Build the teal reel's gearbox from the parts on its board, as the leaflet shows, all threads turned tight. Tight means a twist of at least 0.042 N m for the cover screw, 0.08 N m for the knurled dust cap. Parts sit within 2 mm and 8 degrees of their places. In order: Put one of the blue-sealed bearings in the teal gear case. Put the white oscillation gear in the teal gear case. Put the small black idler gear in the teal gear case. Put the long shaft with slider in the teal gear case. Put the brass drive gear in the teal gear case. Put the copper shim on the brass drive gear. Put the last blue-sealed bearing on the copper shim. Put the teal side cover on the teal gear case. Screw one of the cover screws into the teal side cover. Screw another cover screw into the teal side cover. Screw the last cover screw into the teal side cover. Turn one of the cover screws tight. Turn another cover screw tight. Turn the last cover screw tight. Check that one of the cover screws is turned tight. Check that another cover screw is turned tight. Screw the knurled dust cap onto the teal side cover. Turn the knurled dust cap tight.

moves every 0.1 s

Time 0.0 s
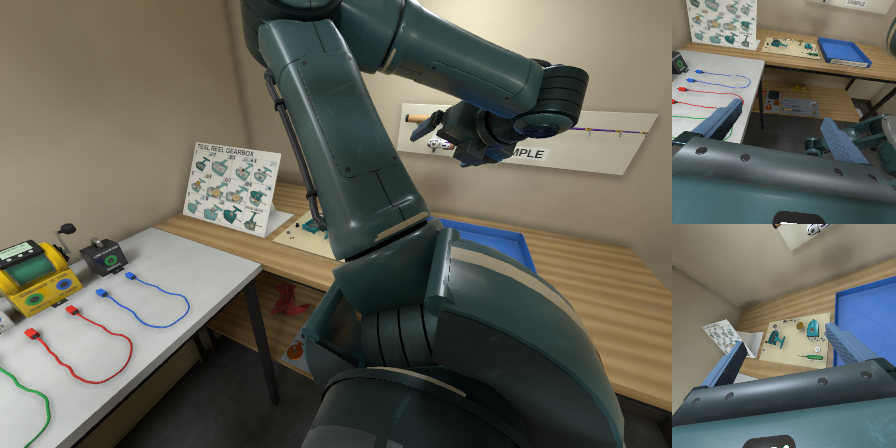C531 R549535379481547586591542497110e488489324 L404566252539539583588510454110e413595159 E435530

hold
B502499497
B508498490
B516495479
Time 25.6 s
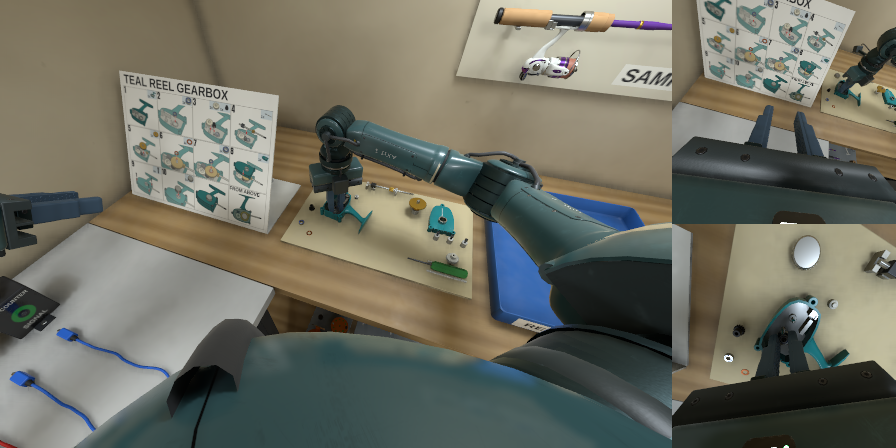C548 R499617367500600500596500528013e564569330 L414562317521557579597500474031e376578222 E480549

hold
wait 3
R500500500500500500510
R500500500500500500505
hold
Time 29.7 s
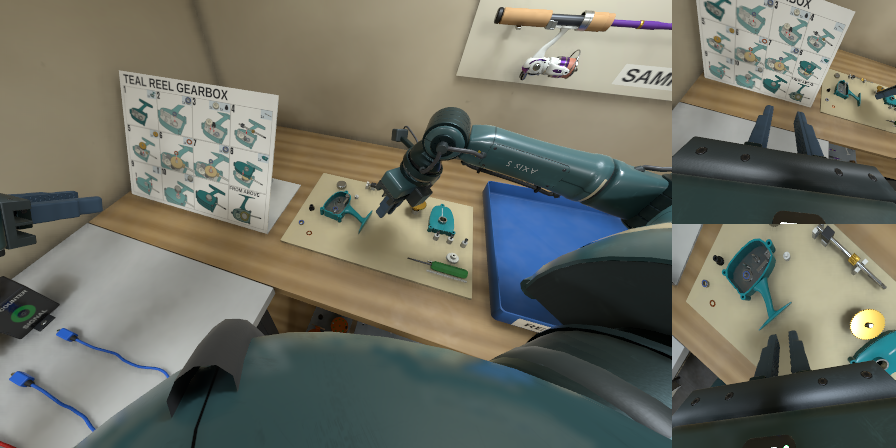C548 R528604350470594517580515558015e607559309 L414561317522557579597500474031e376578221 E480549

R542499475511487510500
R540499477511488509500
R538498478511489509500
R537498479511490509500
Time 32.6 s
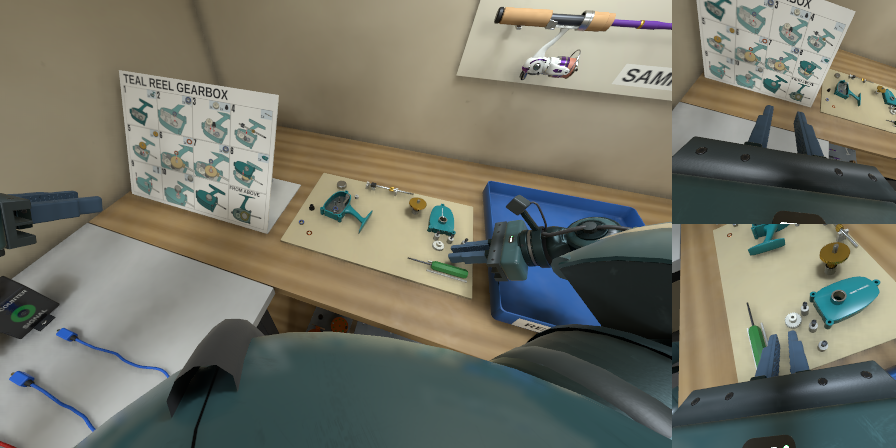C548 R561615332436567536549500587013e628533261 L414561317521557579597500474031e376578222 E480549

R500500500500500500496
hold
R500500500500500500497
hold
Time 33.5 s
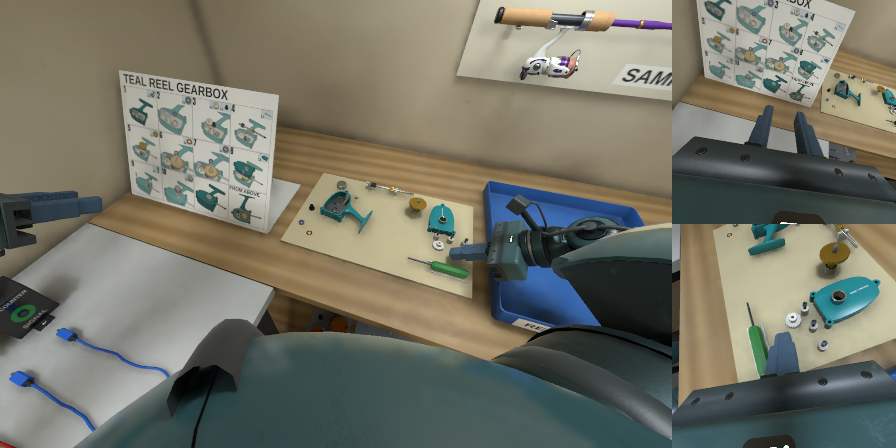C548 R561615332436567536549500587000e628533261 L414561317521557579597500474031e376578222 E480549

R500488500500499499510
R498483501501494494506
R496481503502488488509
R494486507502478480500e497487523
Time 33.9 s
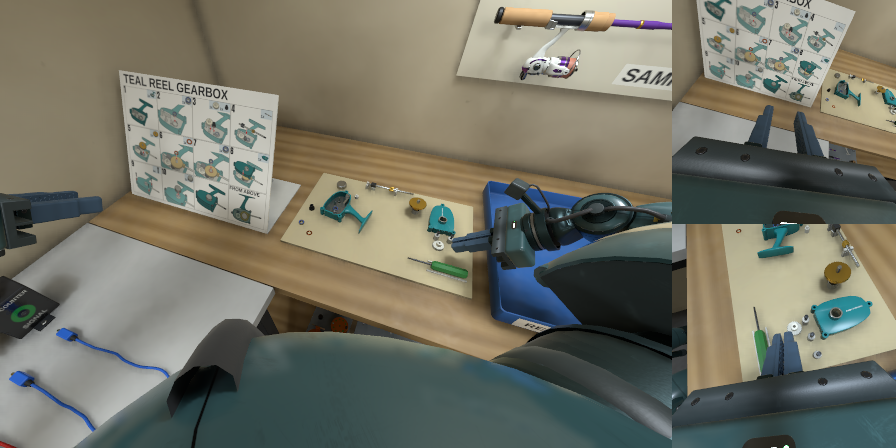C548 R560608333441575530537493592008e628527262 L414561317521557579597500474031e376578222 E480549

R493493509502468474512e498503533
R493497511501461472500
R494499511499458473505
R494501510496460478500
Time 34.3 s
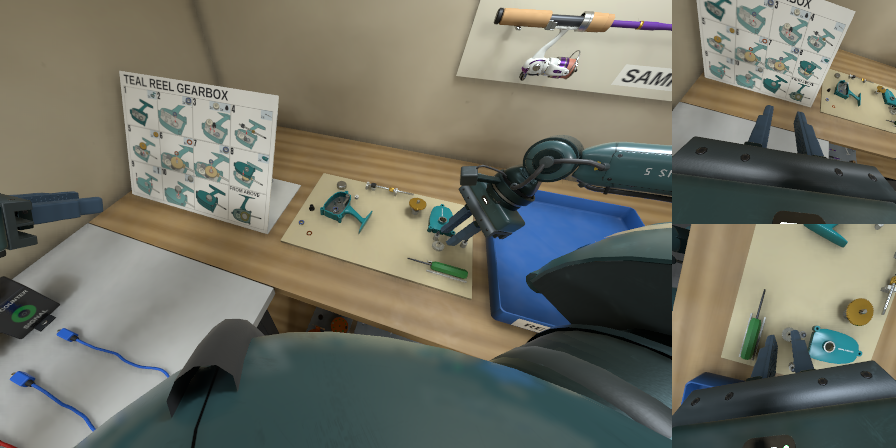C548 R557607337465594502476489597020e626533280 L414562317521557579597500474031e376578221 E480549

R495503508494466484500
R497505504495477490500
R499506501497487495500
R500504500499495498500
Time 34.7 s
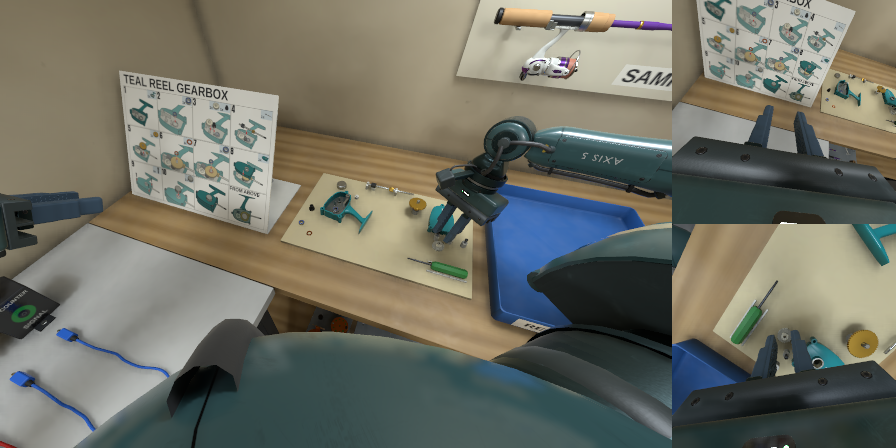C548 R556609339479597488449499586020e621543294 L414562317521557579597500474031e376578221 E480549

hold
hold
hold
R499504499
R499509498500500500497
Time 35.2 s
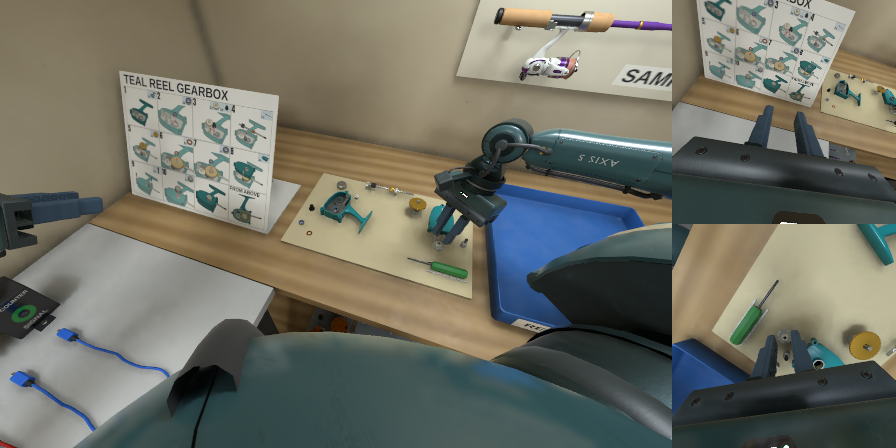C548 R555610339479597488448500585020e620543294 L414562317521557579597500474031e376578221 E480549

R498514498
R498517498
R498514498499500500500
R499508499
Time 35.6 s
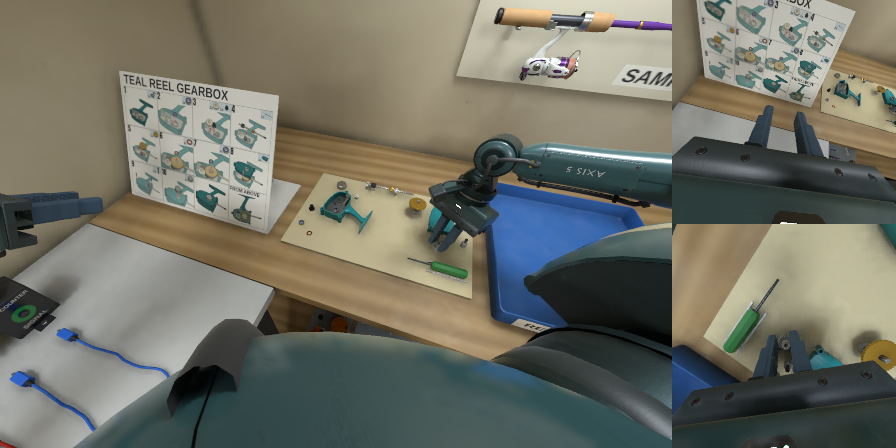C548 R555616338479597487448501585017e620545295 L414562317521557579597500474031e376578221 E480549

R500503500
hold
hold
R500500500500500500496
hold
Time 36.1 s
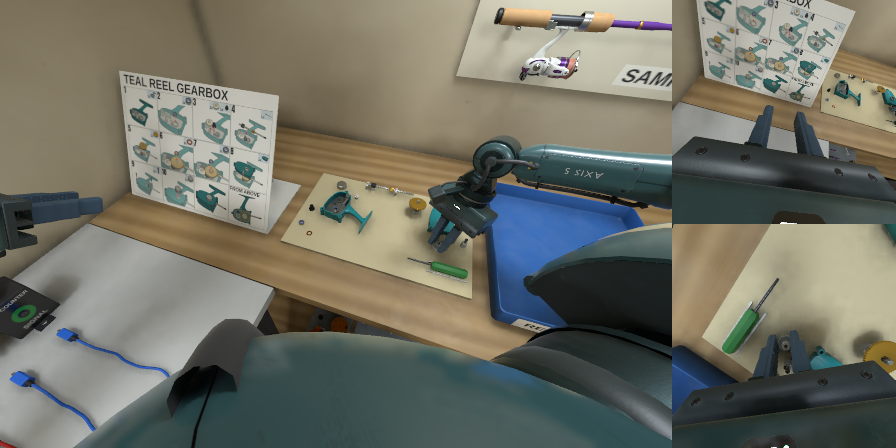C548 R555617338479597487448501585013e620545295 L414562317521557579597500474031e376578221 E480549

R500500500500500500496
hold
R500500500500500500497
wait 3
R500494500
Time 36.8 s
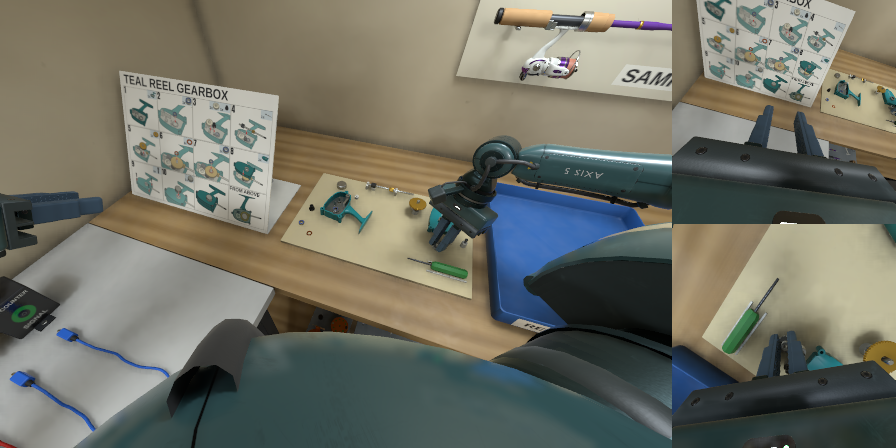C548 R555617338479597487448501585011e620545295 L414562317521557579597500474031e376578221 E480549

R499488501
R493482505501505499500
R485480511500511498500
R472483520500521497500
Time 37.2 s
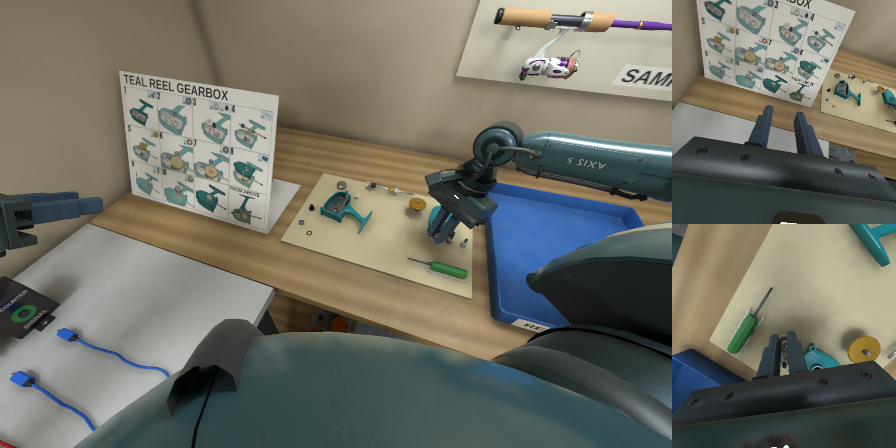C548 R551610340480597489455501589011e619546297 L414562317521557579597500474031e376578221 E480549

R461490528500529496500
R453495532501535497500
R451498535502538498500e462519539
R450499535502538499500e459515537
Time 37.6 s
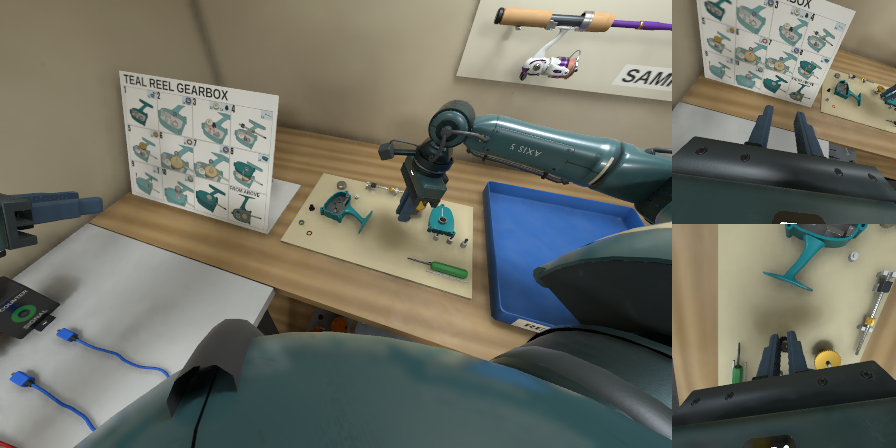C548 R533607353481598499502501600011e606554312 L414562317521557579597500474031e376578221 E480549

R450499535502538500500
R449499535502539501500
R451499535502538502500
R456501532502534503500
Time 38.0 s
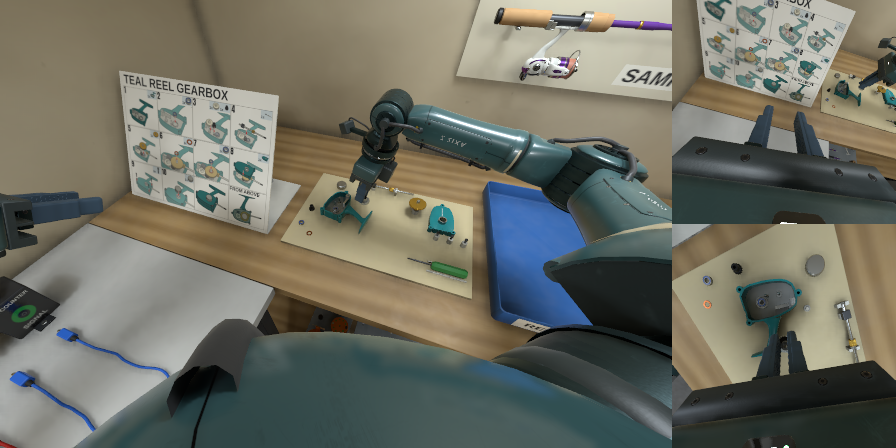C548 R511606368484598511555499584011e586560326 L414562317521557579597500474031e376578221 E480549

R463504527502529503500
R476507518502519502500
R488507509502510502500
R496505504501504501500
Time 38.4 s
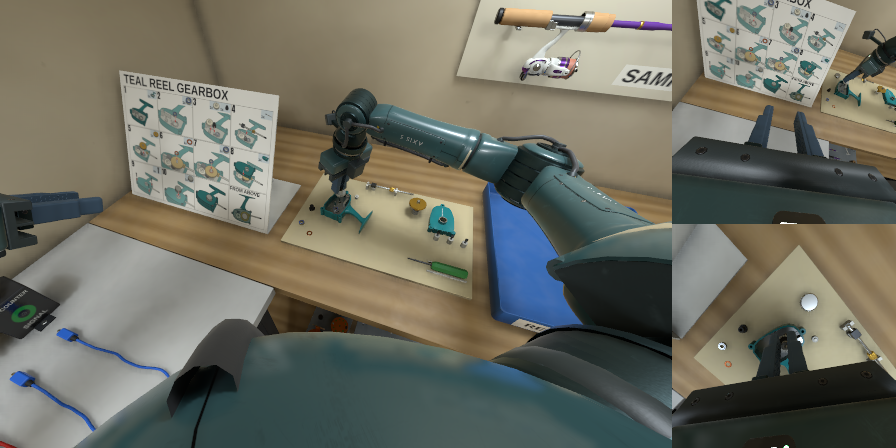C548 R500608376485597518577500564011e574562330 L414562317521557579597500474031e377578221 E480549

hold
hold
hold
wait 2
R500501500
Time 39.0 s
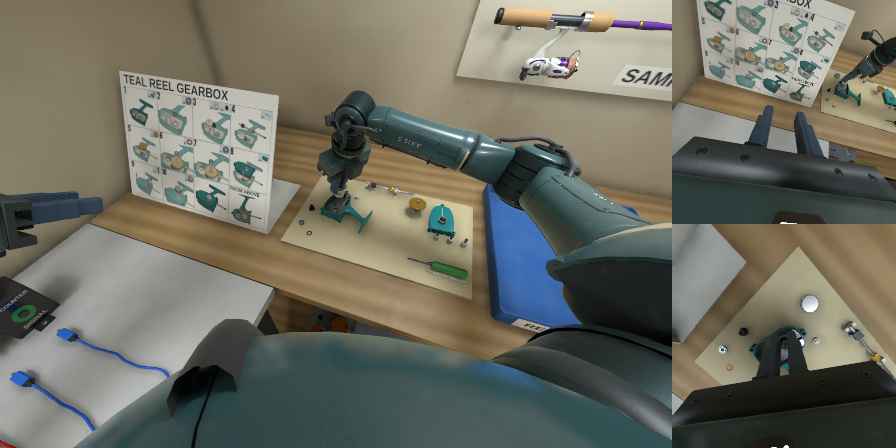C548 R499609376485597518578500563011e573562330 L414562317521557579597500474031e376578221 E480549

R501503500501501500500
R501504500
R500505500
R499505500
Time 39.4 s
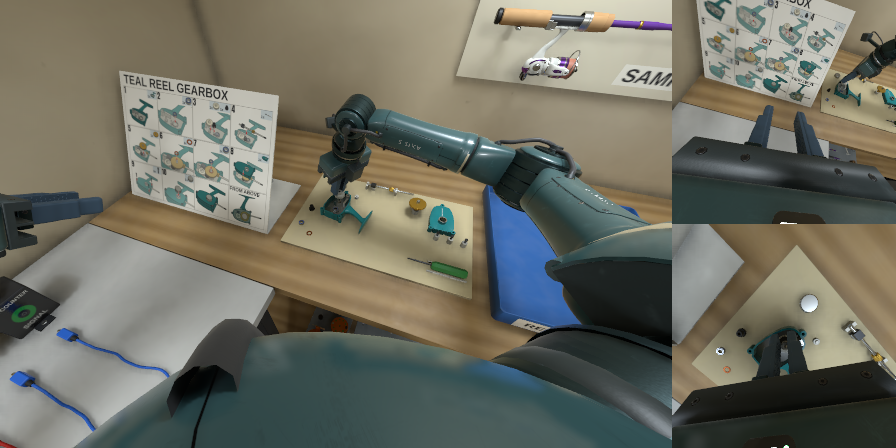C548 R500611376485597519579499562011e573563330 L414562317521557579597500474031e376578221 E480549

R500505500
R500505500
R500505500
R500506500
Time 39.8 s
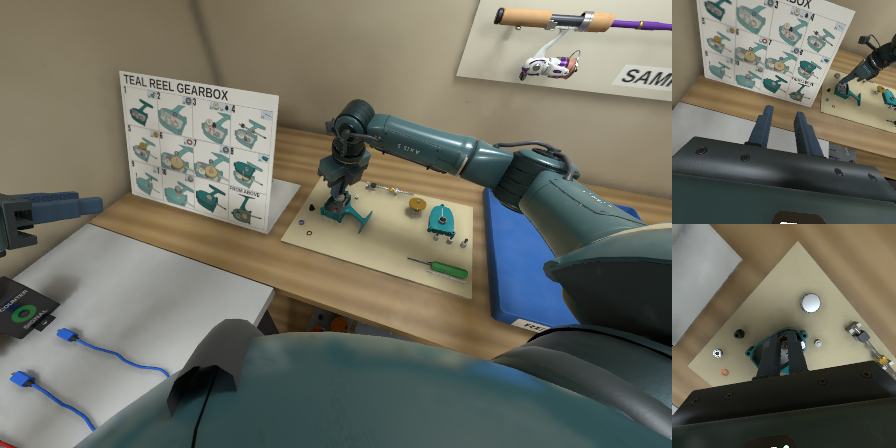C548 R500613376485597519578500562011e573564330 L414562317521557579597500474031e376578221 E480549

R500505500
R500505500
R500505500
R500505500
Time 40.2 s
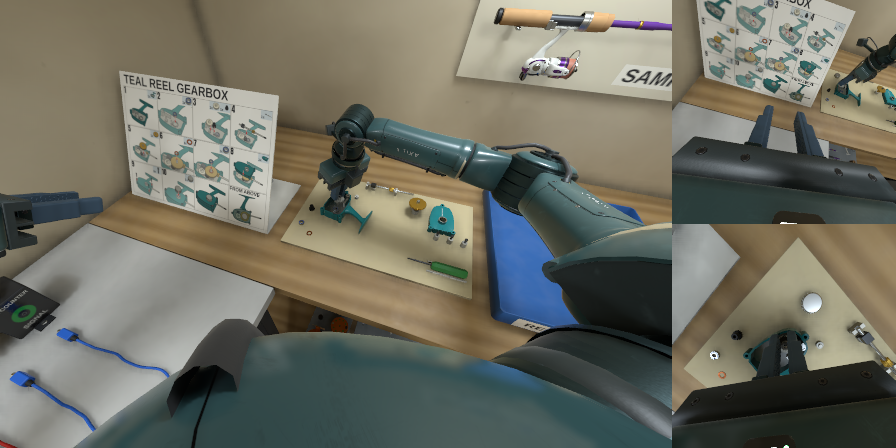C548 R500614376485597519578500562011e573565329 L414562317521557579597500474031e376578221 E480549

hold
R500500500
hold
hold
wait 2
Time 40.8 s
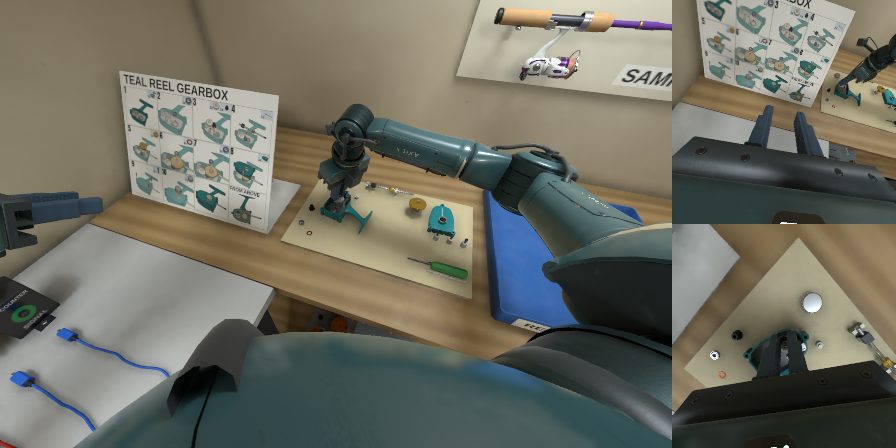C548 R500614376485597519578500562011e573565329 L414562317521557579597500474031e376578221 E480549

hold
R500500500500500500504
hold
hold
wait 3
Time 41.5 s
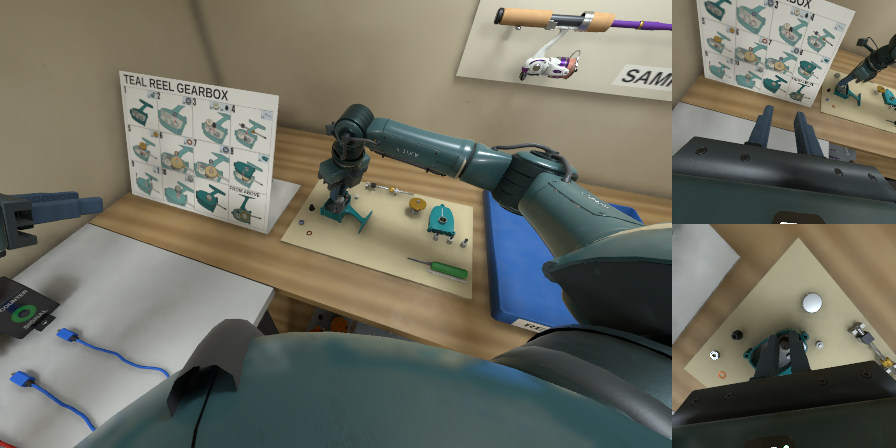C548 R500614376485597519578500562015e573565329 L414562317521557579597500474031e376578221 E480549

R500495500
R499488499501499501500
R497482497503495506500
R493482493507490513503
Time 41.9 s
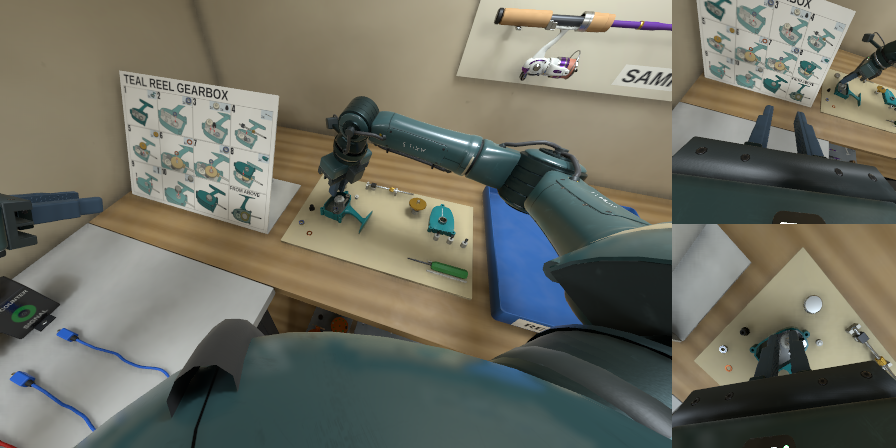C548 R499609376478595522575502566015e575564329 L414562317521557579597500474031e377578221 E480549

R488489487514483522500
R484496482520478528500
R484502481523478529500
R486505483522482526500
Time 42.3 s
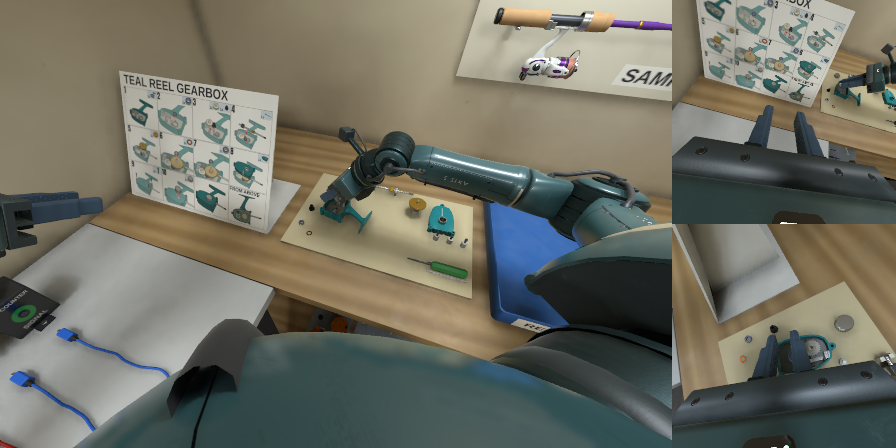C548 R492608368437570534551504586018e592568319 L414562317521557579597500474031e376578221 E480549

R490506488516488518500
R495506494509494509500
R498504498504497504500
hold
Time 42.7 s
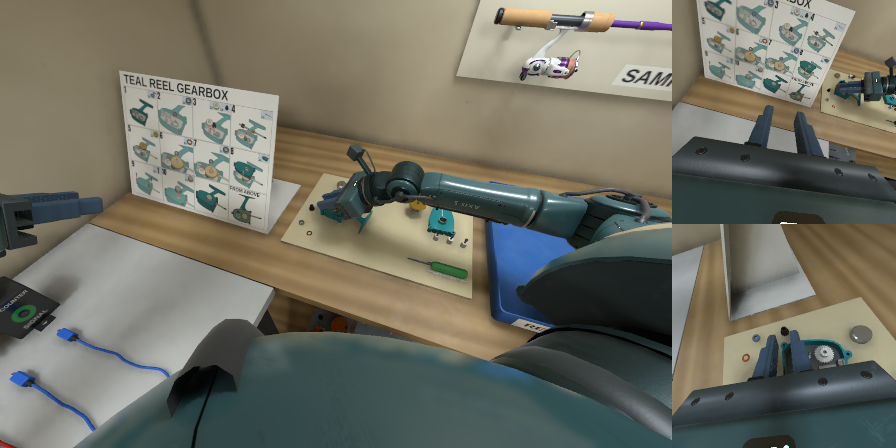C548 R490610366426557536543499590018e598571313 L414562317521557579597500474031e376578221 E480549

hold
hold
R496501501
R492503503
R488505505
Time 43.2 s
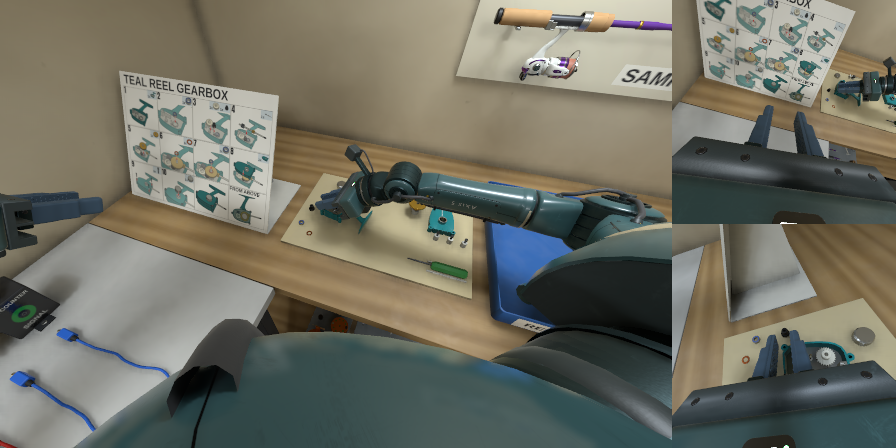C548 R489610366426557535543500590018e596572313 L414562317521557579597500474031e376578221 E480549

R485507507499500500497
R485508506499500500497
R487509505
R493507503
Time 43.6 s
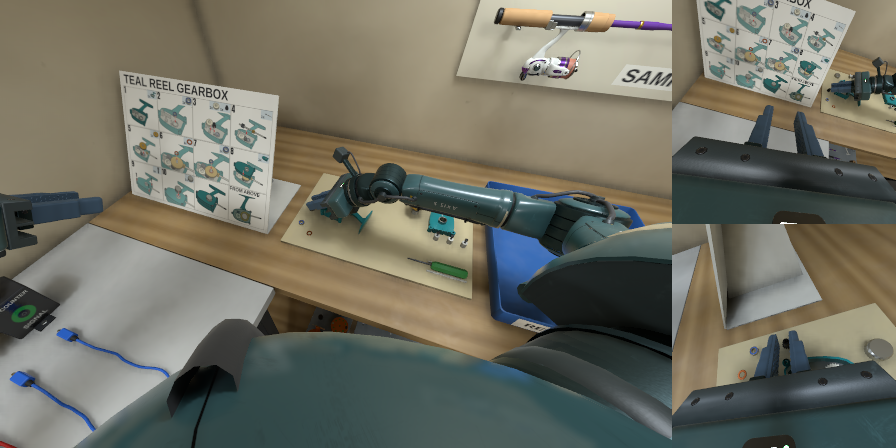C548 R483614369426557535543500590015e590576316 L414562317521557579597500474031e376578221 E480549

R497505502
hold
R499501500
R500500500500501500496
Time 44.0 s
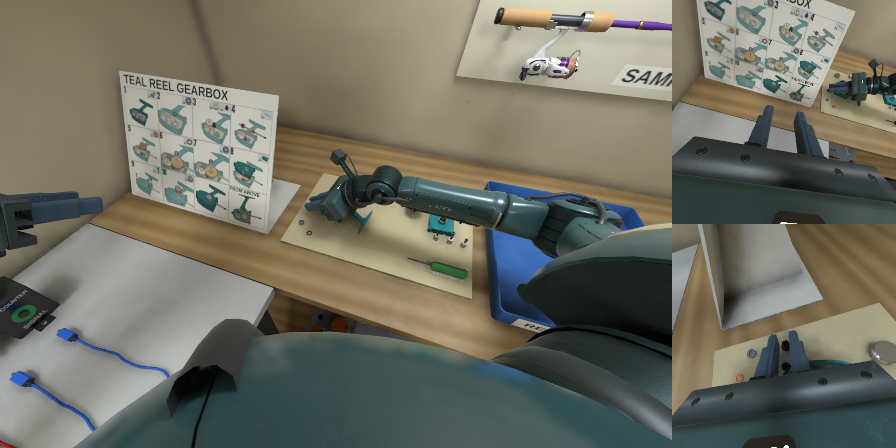C548 R482615369426557535543500590015e589576316 L414562317521557579597500474031e376578221 E480549

R500500500
R500500500500500500497
hold
R500500500500500500497
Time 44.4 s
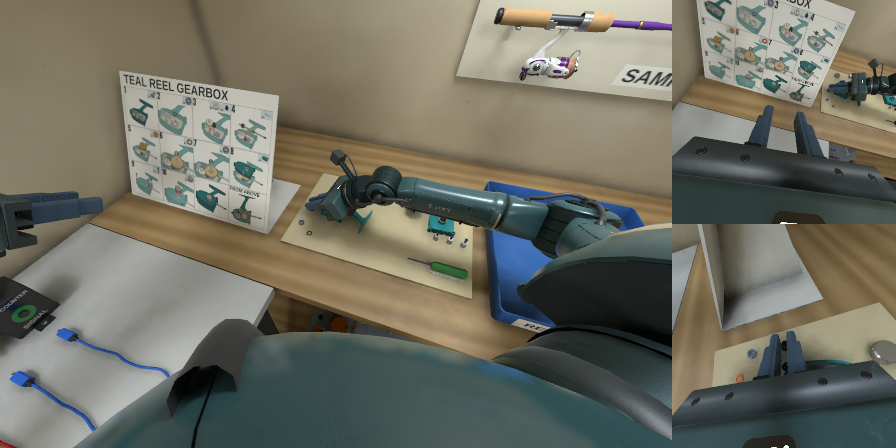C548 R482615369426557535543500590010e589577316 L414562317521557579597500474031e376578221 E480549

hold
hold
hold
R500493500
R502486500500498499500
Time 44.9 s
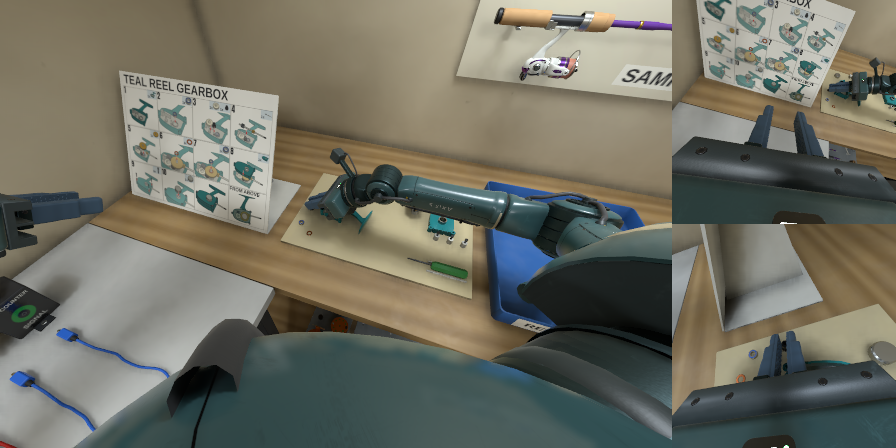C548 R482613369426557535543500590009e589576316 L414562317521557579597500474031e376578221 E480549

R509480501500491498500e507486504
R518479502499483497500e510483503
R523485503499478499500
R524493502499475501500
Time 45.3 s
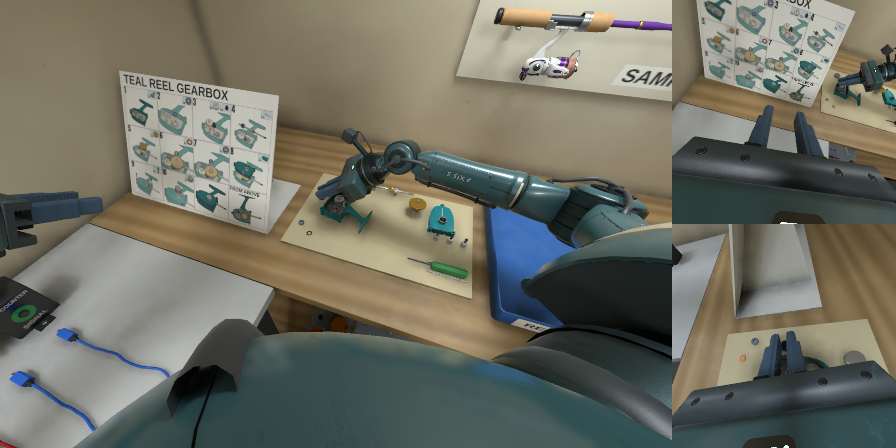C548 R490606370421560515519501598009e593570317 L414562317521557579597500474031e376578221 E480549

R523498500500475501500e497504500
R518500500501480502500e494508500
R511504499500487503500
R505503500500493502500
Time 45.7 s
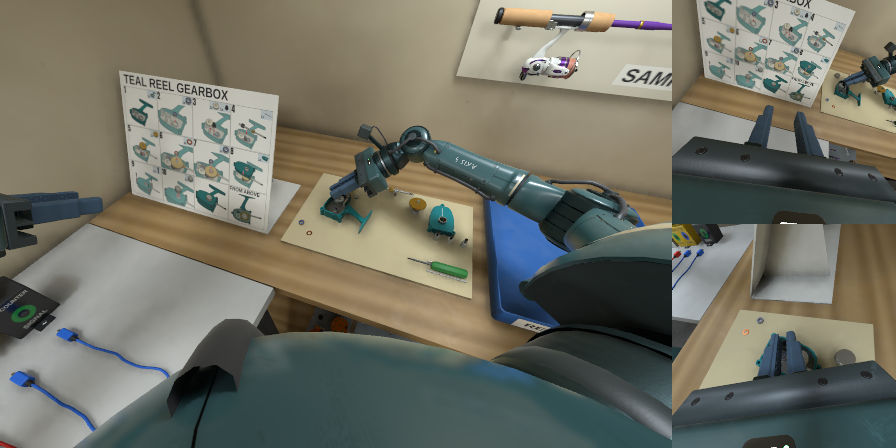C548 R497607370418557494493501600009e591573317 L414562317521557579597500474031e376578221 E480549

hold
R500500500
hold
R500501500
R500503500
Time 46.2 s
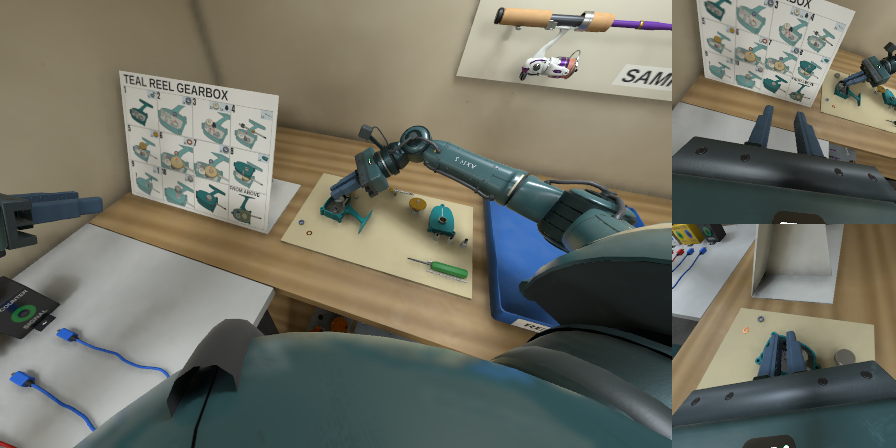C548 R497607370418557493492500600009e591573317 L414562317521557579597500474031e376578221 E480549

R500505500500501499500
R500506500
R500506500
R500506500
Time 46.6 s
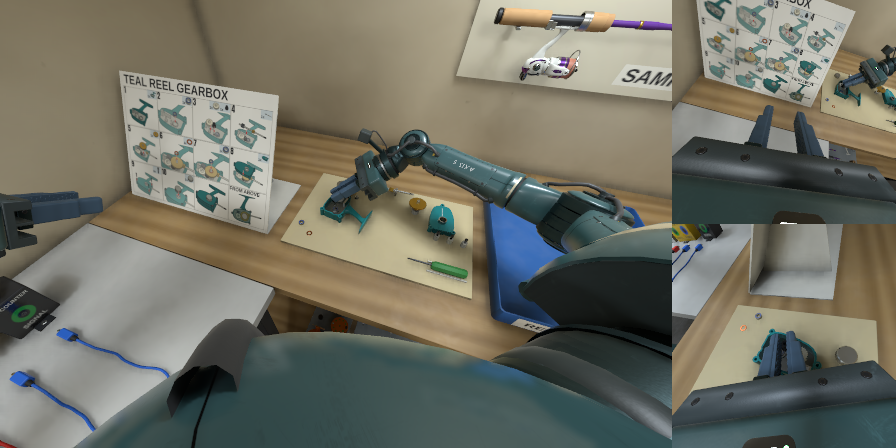C548 R497609370418558494493500600009e591574317 L414562317521557579597500474031e376578221 E480549

R500505500
R500505500
R500505500
R500505500
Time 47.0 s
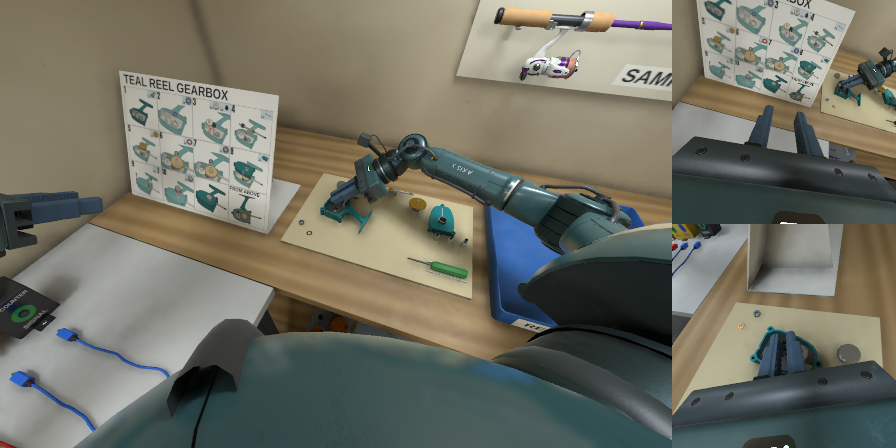C548 R497612370418558494493500600009e590574317 L414562317521557579597500474031e376578221 E480549

R500505500
R500505500
R500505500
hold
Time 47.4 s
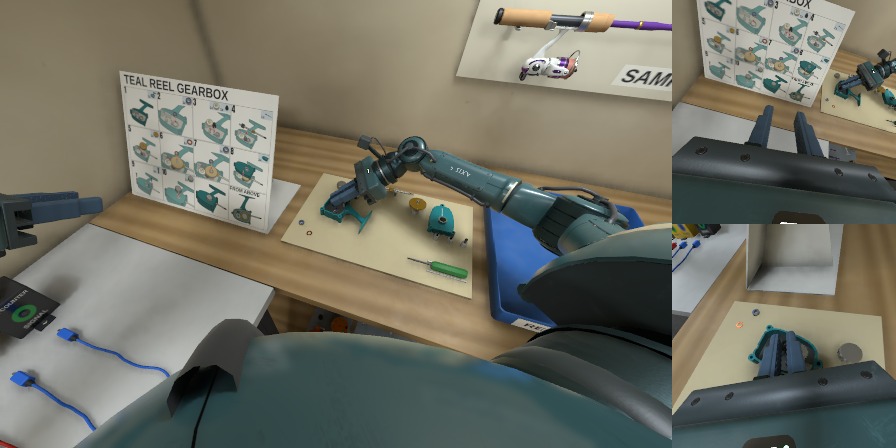C548 R497613371418557494493500600009e590575317 L414561317521557579597500474031e376578222 E480549

R500500500500500500500
hold
hold
hold
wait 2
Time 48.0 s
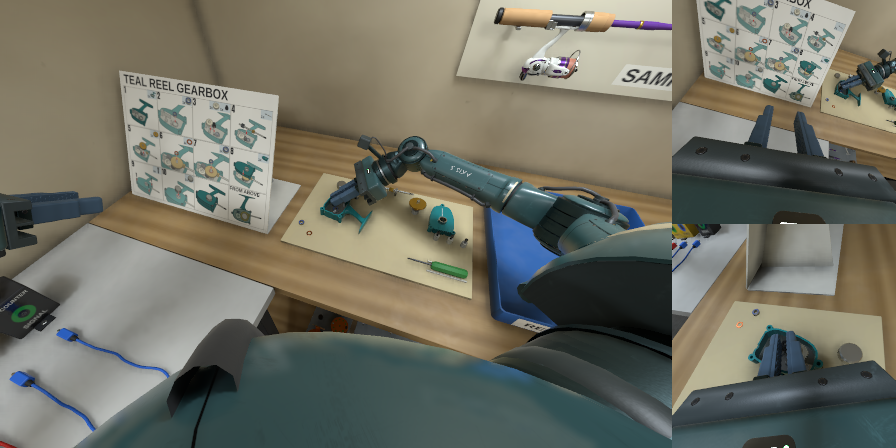C548 R497613370418557494493500600009e590575316 L414562317521557579597500474031e376578221 E480549

R500500500500500500505
hold
hold
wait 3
R500495500
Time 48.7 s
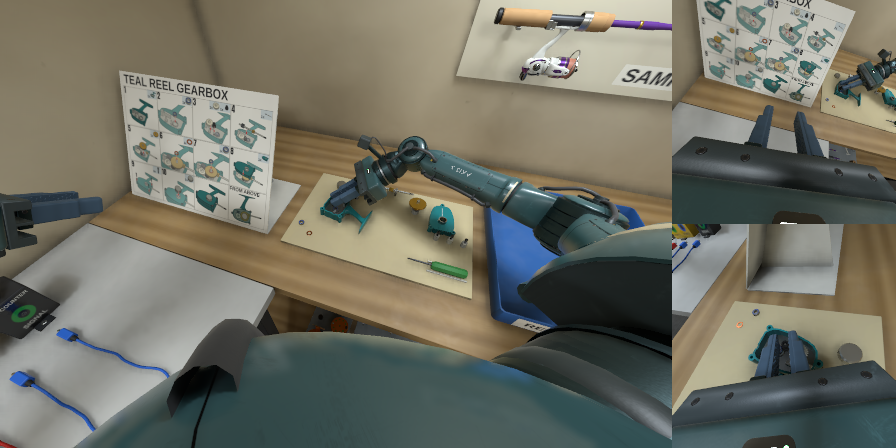C548 R497613370418557494493500600014e590575316 L414562317521557579597500474031e376578221 E480549

R501489501500500499500
R508483503499502496500
R517482506498505493500
R532487512497509487500
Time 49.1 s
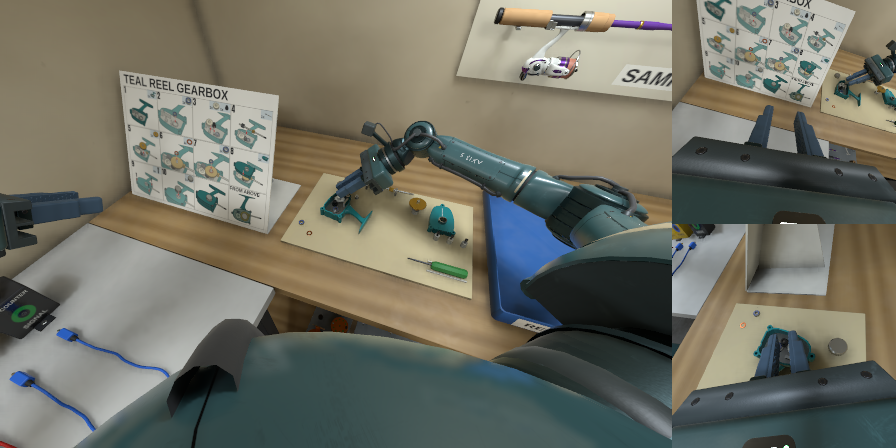C548 R502606372423563497498502600014e593571317 L414562317521557579597500474031e376578221 E480549

R545494517496512482500
R554499520496515478500
R556502520497517477500
R551505518499517480500
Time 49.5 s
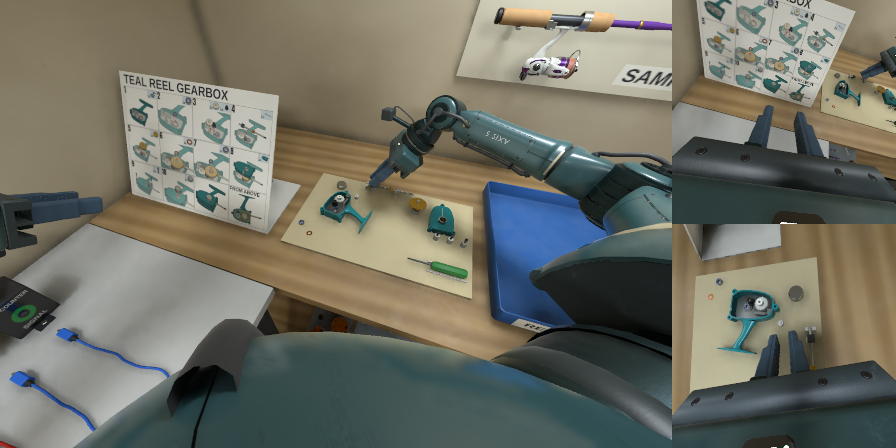C548 R524606381447584509522504597014e599561317 L414562317521557579597500474031e376578221 E480549

R543507515500514484500
R529508510500509490500
R515507506500505494500
hold
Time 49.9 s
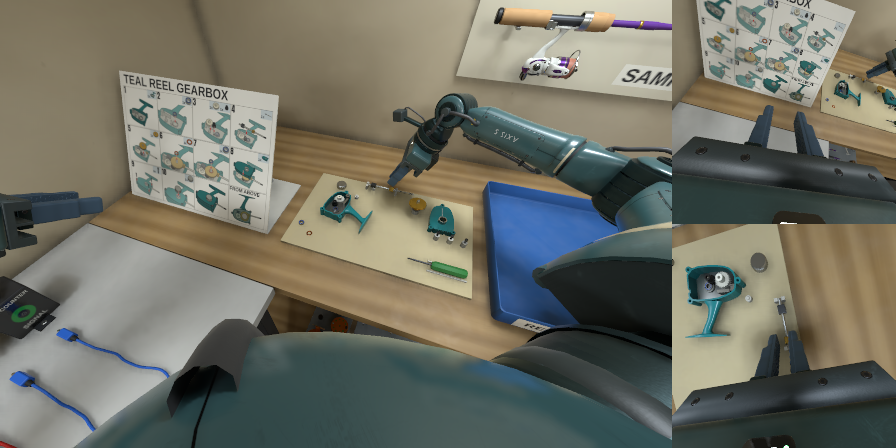C548 R535609384461591514534500594014e601558316 L414562317521557579597500474031e376578221 E480549

R501501501
R500500500
hold
R499501500
R497504501
R494507502500500500497
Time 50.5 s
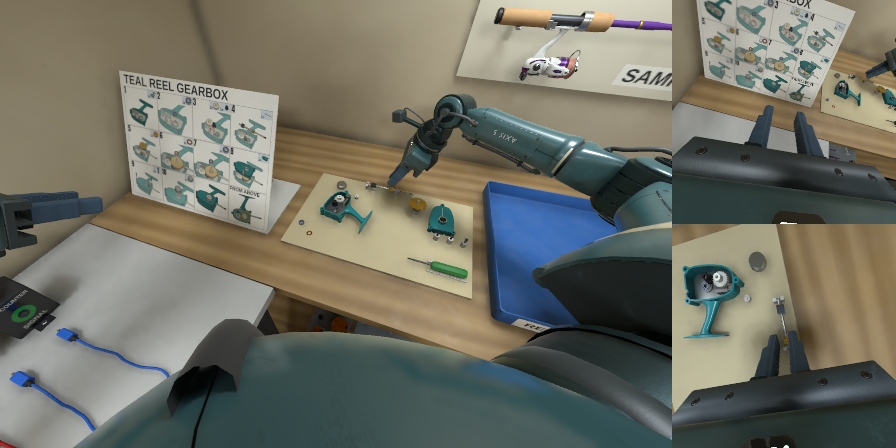C548 R535609385461591514534500594014e601559316 L414562317521557579597500474031e376578221 E480549

R492512504
R492515504
R495513503
R497508501
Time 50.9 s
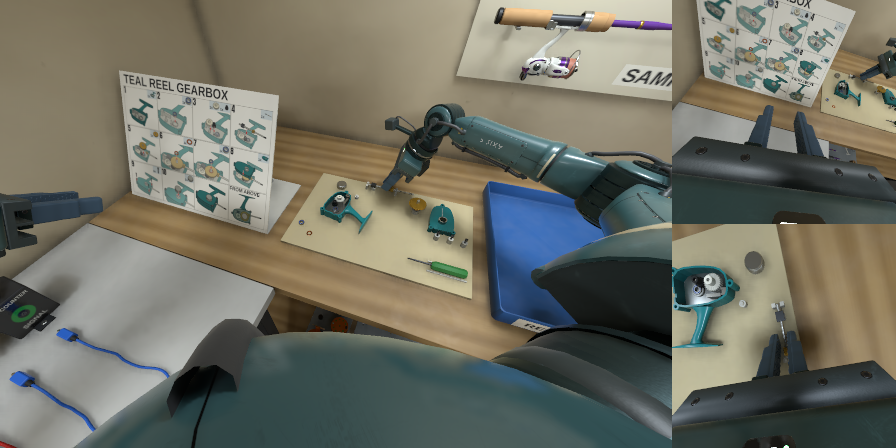C548 R532615386461591514534500594011e598561318 L414562317521557579597500474031e376578221 E480549

hold
R500501500
hold
R501500500500500500489
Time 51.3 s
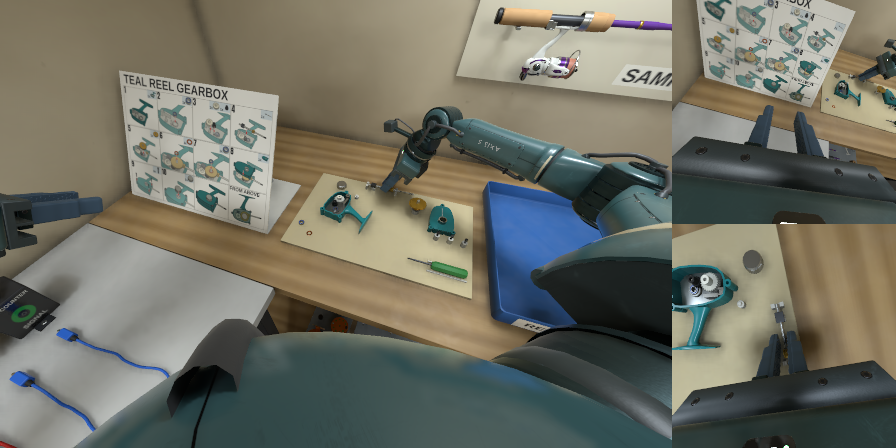C548 R532616386461591514534500594011e597562318 L414562317521557579597500474031e376578221 E480549

hold
R500500500
hold
hold
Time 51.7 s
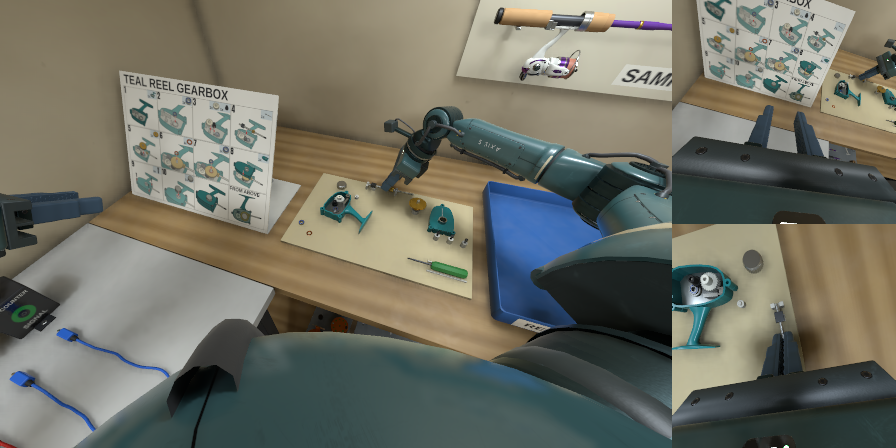C548 R532616386461591514534500594003e597561318 L414562317521557579597500474031e376578221 E480549

hold
R500496500
R499491499499501500500
R495483497498508499500
R490480494497516497500
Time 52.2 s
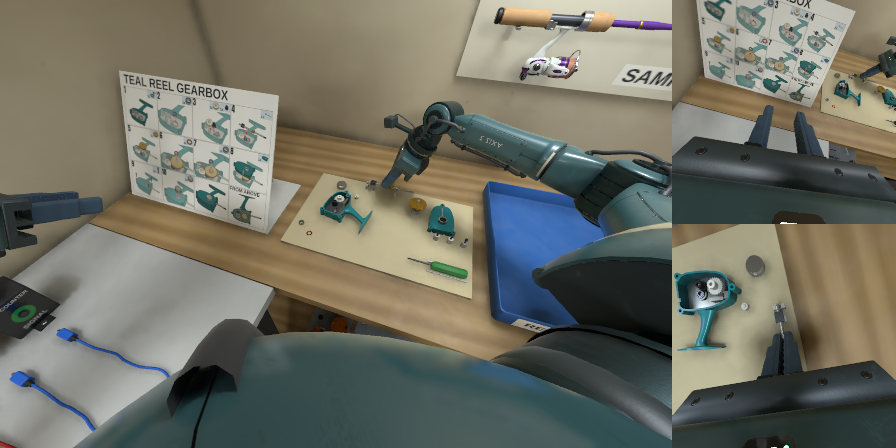C548 R531612386462591515539501592003e598560318 L414562317521557579597500474031e376578221 E480549

R482485489495527495500
R476493484493536494500
R472497483494543494500
R471498482497546495500
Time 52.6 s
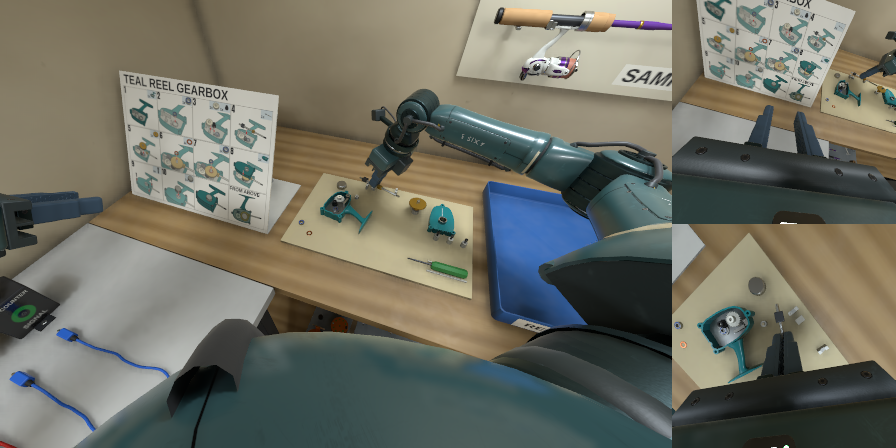C548 R522608380479595522578502563003e593560322 L414562317521557579597500474031e376578221 E480549

R471499481500548496500
R470500481503549497500
R469500481505550498500
R470501481508548499500
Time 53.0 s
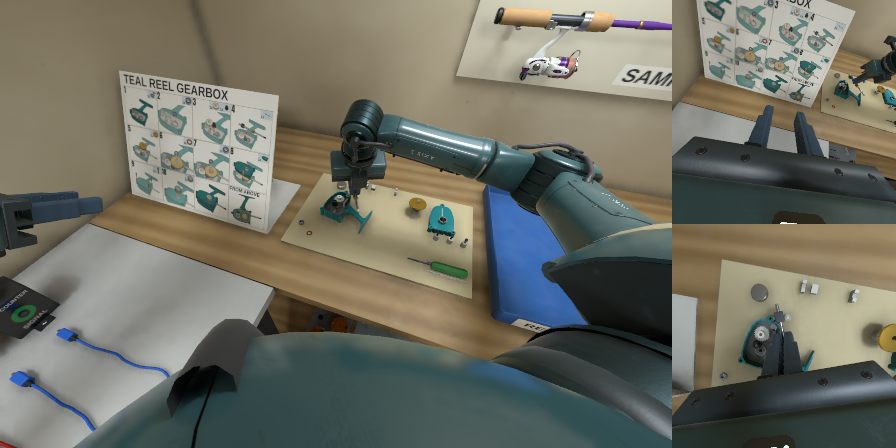C548 R509607372504595532600497496003e577564329 L414562317521557579597500474031e376578221 E480549

R474503483510542500500e457506510
R483506488508529500500e471497508
R491506494504516500500e485494505
R497505498e495497502
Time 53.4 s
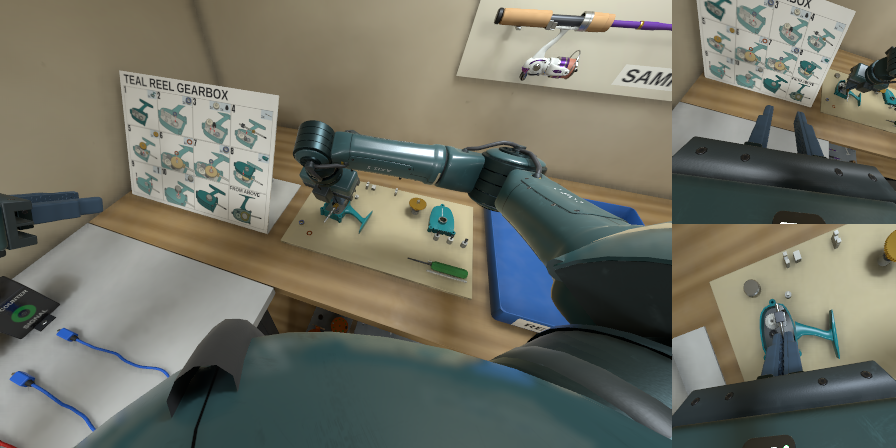C548 R501609366520591537588499453003e563564332 L414562317521557579597500474031e377578221 E480549

Re499498501
R500500500
R500500500501500500500
hold
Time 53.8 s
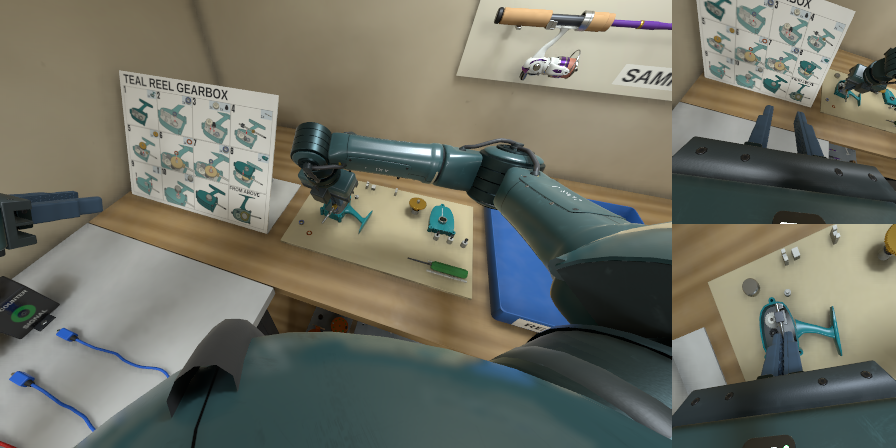C548 R500610366520591537588500452003e563564332 L414561317521557579597500474031e376578221 E480549

hold
hold
R501502500
R502504500500501501500
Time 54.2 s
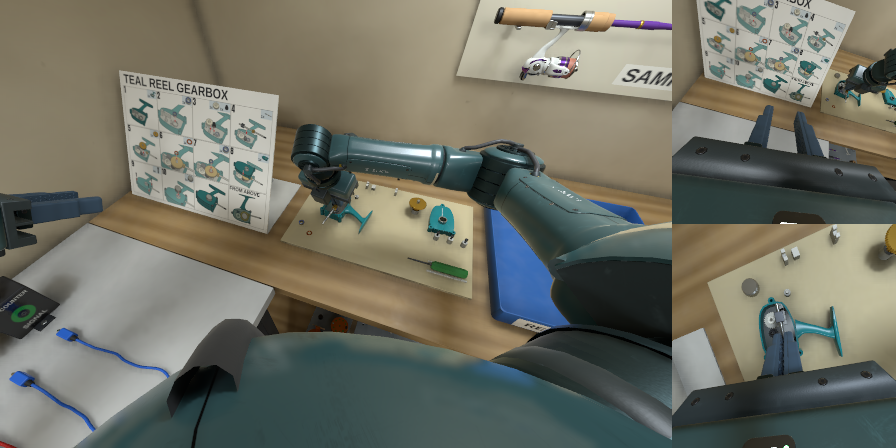C548 R501610366520591537588500452003e563564332 L414561317521557579597500474031e376578222 E480549

R502505500
R501505500
R500505500
R500505500
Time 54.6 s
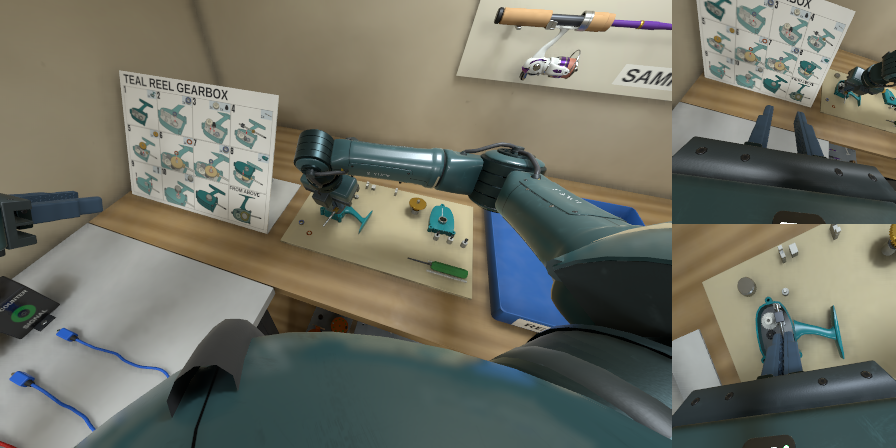C548 R501613366520591537587501451003e564565332 L414561317521557579597500474031e376578222 E480549

R499504500
R499504500
R500505500
R500505500
